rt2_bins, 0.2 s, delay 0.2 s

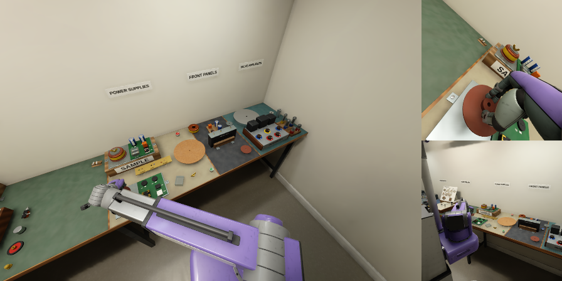R 439 589 89, 0 0 -100, 95 31 0, 23, tips 15 26 122, 24 64 123, 6 64 123, -8 29 64, -17 31 57. Base. Camera 35 159 836, 69 -12 -72, -17 -99 0

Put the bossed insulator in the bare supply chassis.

0 128 128 126 128 128 128 234 128 128 128 128 128 128 128 128 128 128 128 128 128 128 128 128 128 128
